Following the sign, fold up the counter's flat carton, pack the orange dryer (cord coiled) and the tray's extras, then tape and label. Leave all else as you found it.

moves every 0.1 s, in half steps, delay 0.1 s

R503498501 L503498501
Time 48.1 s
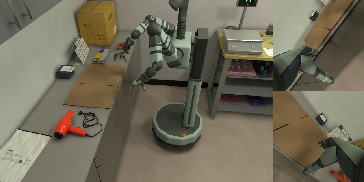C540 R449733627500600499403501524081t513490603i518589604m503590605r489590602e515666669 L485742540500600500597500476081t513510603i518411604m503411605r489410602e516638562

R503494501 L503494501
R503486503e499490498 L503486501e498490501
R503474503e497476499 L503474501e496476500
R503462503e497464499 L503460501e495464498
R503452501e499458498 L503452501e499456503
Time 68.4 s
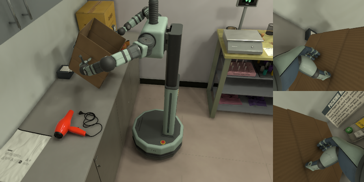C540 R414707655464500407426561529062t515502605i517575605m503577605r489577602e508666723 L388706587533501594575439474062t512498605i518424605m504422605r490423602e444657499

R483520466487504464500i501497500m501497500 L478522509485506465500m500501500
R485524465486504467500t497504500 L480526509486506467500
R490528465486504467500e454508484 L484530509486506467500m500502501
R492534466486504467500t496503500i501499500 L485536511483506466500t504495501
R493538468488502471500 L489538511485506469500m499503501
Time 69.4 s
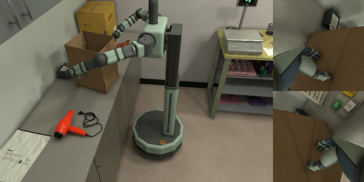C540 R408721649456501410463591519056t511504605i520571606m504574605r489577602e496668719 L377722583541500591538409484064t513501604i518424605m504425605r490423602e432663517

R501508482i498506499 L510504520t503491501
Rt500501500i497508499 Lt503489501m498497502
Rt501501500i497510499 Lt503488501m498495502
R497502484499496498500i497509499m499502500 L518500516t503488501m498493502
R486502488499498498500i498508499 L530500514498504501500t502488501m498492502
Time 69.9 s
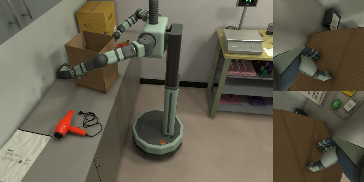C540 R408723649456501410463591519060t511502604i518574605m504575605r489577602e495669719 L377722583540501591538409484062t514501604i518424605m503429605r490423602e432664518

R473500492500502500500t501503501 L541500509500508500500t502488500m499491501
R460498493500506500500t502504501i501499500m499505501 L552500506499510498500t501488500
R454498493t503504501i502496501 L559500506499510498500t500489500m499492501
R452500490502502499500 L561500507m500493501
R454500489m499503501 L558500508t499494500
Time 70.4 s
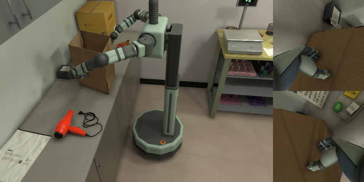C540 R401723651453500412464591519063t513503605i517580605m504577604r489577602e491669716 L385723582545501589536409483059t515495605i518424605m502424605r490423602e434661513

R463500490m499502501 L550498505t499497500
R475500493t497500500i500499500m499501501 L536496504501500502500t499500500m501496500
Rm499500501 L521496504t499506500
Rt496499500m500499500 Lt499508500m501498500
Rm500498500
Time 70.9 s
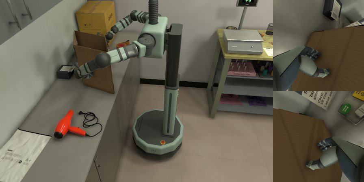C540 R392723650453500412464591519062t515504605i518577605m503579606r489577602e484669712 L394723582545501589537409483057t514491605i518424605m503420606r490423602e438657507

Rt497498499 Lm500499500
R512500497m500498499 L498498505
R529500497 L481498506m500500499
R548500495 L461496506m501501500
R562502493 L443496509
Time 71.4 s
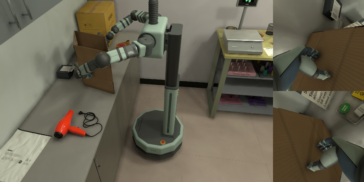C540 R394723649453500412464591520062t512502604i518577605m503577605r489577602e485669713 L392723583546501589537409483063t513497605i518424605m503420605r490423602e437658509

R569500495e544506523 L437498509m500502500
R569500499 L439500504m500502500
R559498512t500500501 L447496488
R546492533t501500500 L458490463
R535476546 L465476443
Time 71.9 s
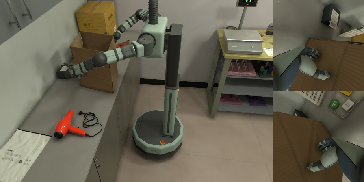C540 R410723650453501412464591520062t511502604i518577605m503577605r489577602e497669719 L377723583546501589537409482062t513498605i518424605m504423605r490423602e431665521

R527450543 L469450437
R521428535t501500500 L473428440
R519420531 L473418440
R518428527 L476426447
R513446521 L484446461
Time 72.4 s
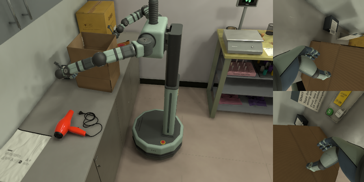C540 R416710660453501412464591520062t512502604i518577605m503577605r489577602e510662724 L368709568546501589537409482062t513498605i518424605m504423605r490423602e430664523

R508462514 L489464474
R506474508 L495474483e486544560
R504486505 Le491536545
hold
L507496497
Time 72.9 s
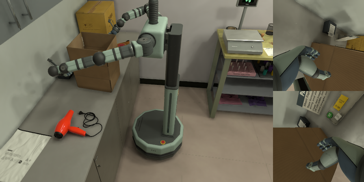C540 R418701664453501412464591520062t512502604i518577605m503577605r489577602e515659725 L364700561546502589537409483062t513498605i518424605m504423605r490423602e428670533

hold
hold
hold
R504498498
L507498501
hold
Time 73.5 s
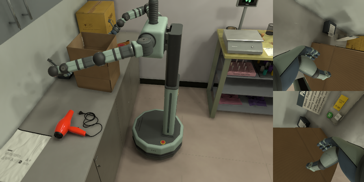C540 R418701664453501412464591520062t512502604i518577605m503577605r489577602e515659725 L364700561546501589537409482062t513498605i518424605m504423605r490423602e428670533

hold
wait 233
B500499502
B497491511
B493478526
B488464543
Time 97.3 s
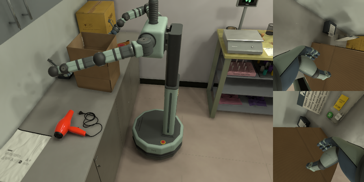C540 R418700663454501411464591520062t512502604i518577605m503577605r489577602e514659725 L365700560545501589537409483062t513498605i518424605m504423605r490423602e429670533

R508498510498500501500 B485452556
B483444565
B483440570
B483440571
B484443567
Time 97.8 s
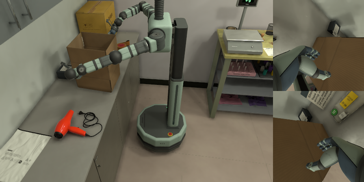C540 R419700663473501404461591512062t512502604i518577605m503577605r489577602e500659743 L388699551526502596540409491062t513498605i518424605m504423605r490423602e455670538

B486451558
B489462546
B492475531
B496488514
hold
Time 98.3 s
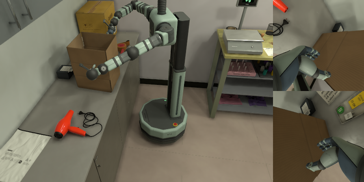C540 R419701663492501400459591504062t512502604i518577605m503577605r489577602e483659756 L411700547506502600541409499062t513498605i518424605m504423605r490423602e480671546

hold
hold
hold
hold
hold
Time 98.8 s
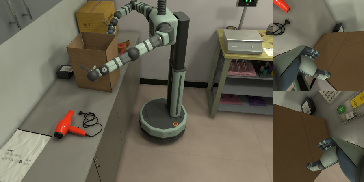C540 R419700661492501400459591504062t512502604i518577605m503577605r489577602e483659756 L410700545507501600541409498062t513498605i518424605m504423605r490423602e479671546

hold
hold
hold
hold
hold
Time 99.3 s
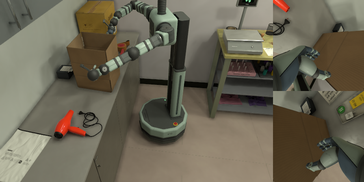C540 R419700662492501400459591504062t512502604i518577605m503577605r489577602e483659756 L410700546507501600541409498062t513498605i518424605m504423605r490423602e479670546

hold
hold
hold
hold
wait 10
R504492498502498504500t500502500i500498500m500498500r500499500 L509486501t500502500i500498500m500499500r500498500e526462463
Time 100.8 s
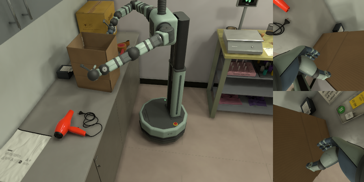C540 R419700662492501400459591504062t512502604i518577605m503577605r489577602e483659756 L410700546507501600541409499062t513498605i518424605m504423605r490423602e479670546

R506486498505496507500t500506500i500495500m500495500r500496500 L518476501t500506500i500494500m500495500r500495500
R509480496505496507500t500509500i500492500m500492500r500492500 L526470500t500509500i500491500m500492500r500492500
R511480495505496507500t500511500i500490500m500490500r500490500 L524474501t500510499i500490499m500489500r500491500
R509476496508494510500t500512500i500489500m500489500r500489500 L522468501t500507499i500493499r500492500
R512460493513490516500t500511500i500489500m500488500r500489500 L529446501499502503500t500504499
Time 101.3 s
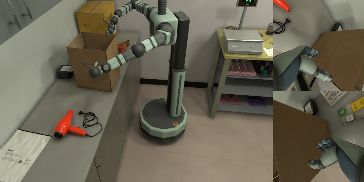C540 R420697661495504400454589506043t513511604i518567605m503567605r489568602e483658756 L414695545506501600541409498081t513508604i518413605m504414606r490414602e488658535

R518442486518486523500t500510500i500488500m500489500r500489500 L533430501500506506500
R523434482522484526500t500509500i500489500m500490500r500489500 L521442504504514516500
R525436477522484527500t500508500i500495500m500496500r500494500 L503464507508520525500
R521442474522484527500t500503500i500496500m500496500r500496500 L488480512510524528500
R519442473522484526500t500503500 L483482516510524528500
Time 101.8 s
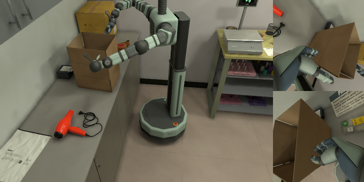C540 R426683656505522403435575514016t513525604i518553605m503554605r489554603e482652755 L418682546517499599552415491081t513510603i518413605m504411605r490410602e492651531

R522444469523484525500t501506498i500494498m501497499 L487478521510522528500
R527446465522482526500t500499500i500499500m501500500 L493474525509520531500
R528448462522482526500t500499500i500501500 L498470527508518534500
R529450460522484527500t499498501m500500501 L501468532506516534500
R527456456524484527500e470452454 L502464536504514535500e519466477
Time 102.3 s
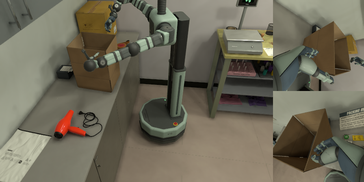C540 R431670648512543410418555515012t513527604i518551605m504552605r489553603e477641749 L414676551535500594570433474081t513510603i518413605m504411605r490410602e480661544

R526460454523484525500 L505462537502510536500
R527464450522484526500 L508460540500506537500
R527468450522484526500 L509458546498502538500
R527474450522484526500 L511456552495498539500
R525478451522484526500 L511456558492496538500
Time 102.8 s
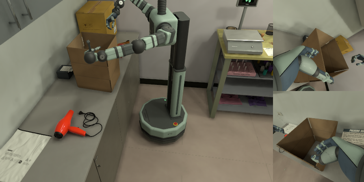C540 R437661636511563423406531512012t512527605i518551605m504551605r489553603e471627736 L414667561540513591586459468081t513510603i518413605m504411605r490410602e489651535

R526482448522482526500 L513456562489492535500
R526488448522482526500 L513460562486490534500
R526494448522484527500 L515462561483488531500
R525500451521484528500 L513464562480486530500
R525506451520484526500e496472428 L511466563479486528500
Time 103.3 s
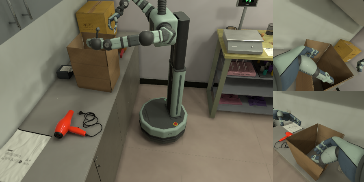C540 R444659622505579439400506500012t512527605i518551605m504551605r489553603e470613718 L416657577525535590597484479081t513510603i518413605m504411605r490410602e501636529

R526512452520484526500e497478425 L507470564477486527500
R524518453520484526500e501480424 L503474564473486524500
R523522456521482528500e505482424 L499476564473486522500
R523528458519482529500 L495480561470486521500
R524534459519484529500 L491486560470488521500
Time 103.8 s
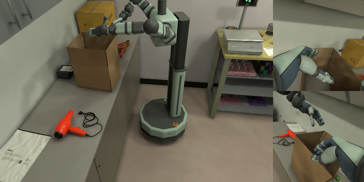C540 R449664610493588454403483484012t512527605i518551605m504551605r489553603e470607699 L416651592504557582600504493081t513510603i518413605m504411605r490410602e509620533

R523540462518484527500e527480419 L485490558469490519500
R520546465519484529500e531482418 L478494557467492520500
R520550470517484530500 L471498555467494518500
R520552474516484528500 L465504556467498518500
R516546482513488525500 L453510552466502517500
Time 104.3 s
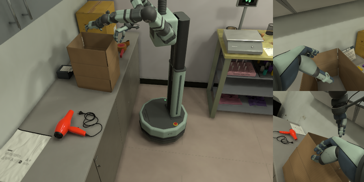C540 R454677599473591467415462464012t512527605i518551605m504551605r489553603e477603673 L408650606485579559598521496081t513510603i518413605m504411605r490410602e505606551

R512536488510492518500 L440518549466506517500
R508518494505494511500 L429524543468510518500
L420530538470514517500
R502500504500500500500 L414536532472518516500
L409542527475520517500
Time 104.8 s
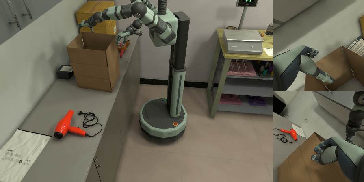C540 R456682598466589470420456458012t512527605i518551605m504551605r489553603e480605665 L391656615478590538593531481081t513510603i518413605m504411605r490410602e492607566

L407544517481522517500
L411542511487522514500
L426536505489520511500
L444526506491516510500
L469512504494510507500
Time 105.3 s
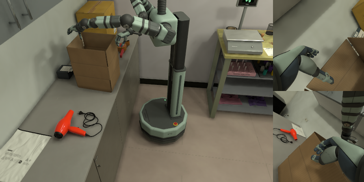C540 R455682598467589470420456459012t512527605i518551605m504551605r489553603e480605665 L368667618475592529584536458081t513510603i518413605m504411605r490410602e473629579

L492502501
hold
L506496500501498502500
hold
hold
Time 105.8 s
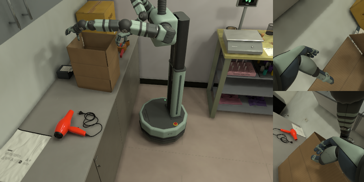C540 R456682598467589470420456459012t512527605i518551605m504551605r489553603e480605665 L365668618473592528582537456081t513510603i518413605m504411605r490410602e469639584

hold
hold
L508498503
R503498503 L510498502
hold
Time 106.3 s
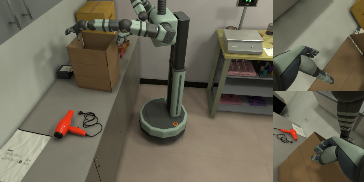C540 R455682598467589470420456459012t512527605i518551605m504551605r489553603e480605665 L365669618473592528582537456081t513510603i518413605m504411605r490410602e469637583

hold
hold
R493500505 L503524507
R482500510 L505550511
R469500513 L510572518
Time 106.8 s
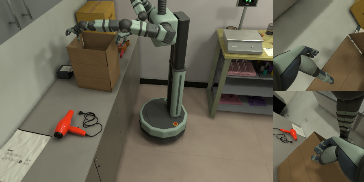C540 R454682598467589470420456459012t512527605i518551605m504551605r489553603e480605666 L365672619473592528582537456081t513510603i518413605m504411605r490410602e469638583

R455500517 L520574517
R443500520500502500500 L542556506497502499500
R436504523501504497500 L562526491495502493500e522452458
R434512523504508494500 L573506478489502483500
R436522523506510493500r500501500e459532532 L573504473484504472500
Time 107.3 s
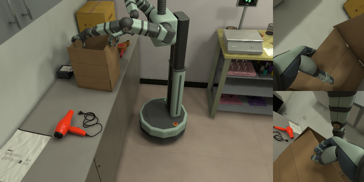C540 R440683603467590471419458460012t512527605i518551605m504551605r490551602e472608675 L374685620476594526582534454081t513510603i518411604m504411605r490410602e471633578

R438536524508512492500e464536517 L564506471480504467500
R442550527509516490500e466538508 L555512475480504467500
R452564531510518487500r499502500 L547518478483504475500
R466572532509518485500r499503500 L542522476487504479500
R485578530509518485500r499503501 L539534475493502488500i501502501
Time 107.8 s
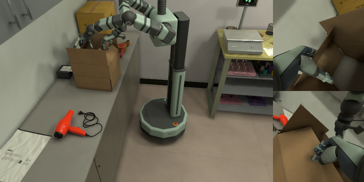C540 R426695609472594482411468468012t512527605i518551605m504551605r490551601e463616679 L389688613501599511586505449081t513510603i517409603m504410605r490410602e477623576

R499576529507518486500 L537548474497502493500i501503501
R505556522506514489500 L533564469m499502500
R506532510r500499500 L527574465i499505502
Rt498496501m499501500 L515572470
R502514506t497494501 L508562477m498505502
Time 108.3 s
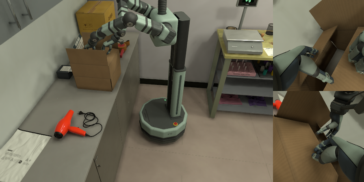C540 R425707614478597488406476477007t515532603i518551605m504552605r489553602e460622675 L397702605505599510585501448081t513510603i519410604m504407604r490410602e477623571

Rt497492502 L502538488497498499500m498506502
Rt496491502 Li499500500m497508502
Rt496491502m501500500 Li500498499m497508502
Rt496491502 Lm498508502
Rt495491502 Lt500501500
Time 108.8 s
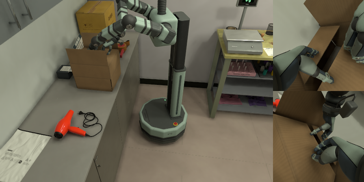C540 R424708614479597489406477477010t514530604i518551605m503552605r489553602e460623675 L397708603505599509585501448081t513510603i517413605m503409605r490410602e476626570

R503498503t497495501i500499500m500498500r500498500
R499478509501494497500t499501501i500496500m500495500r500495500
R494450516501484497500t501511497i499494498m500497499
R486420523501476497500t504530486i499484493m500492496
R485404530503470497500t507542471i499475486m500487493e513466607 Lm500504500
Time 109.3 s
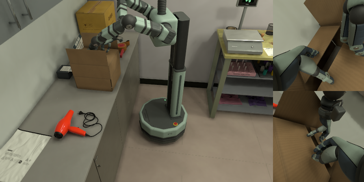C540 R423701616481597488407478470002t513533603i517547604m504548605r489548602e460620681 L397708603505599509585500448081t513511603i518415605m502412606r490410602e476626570

R483394531502468495500t500494502i500502502m500501501e518474610 Lt499500500
R481396532502466495500t501490503i500503501 L503504501
R479400533503466497500t501487505i501504502m501503503 Lm501502500
R476410536505468496500i501501501m500501501 Lt500499500m501501500
R475438543510470492500t500497502
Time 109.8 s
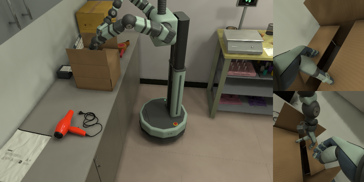C540 R417673626489598486420483442004t513532604i518549606m503548605r489548602e467612709 L397708603505600508586500448081t512511603i518415605m503413605r490410602e476626570

R471470549516472487500i500498500 Lm501500501
R469490554522472486500
R468496557522472486500 Lt501499501m501500501
R470498558522472486500 Lm501499500
R470498558522472486500
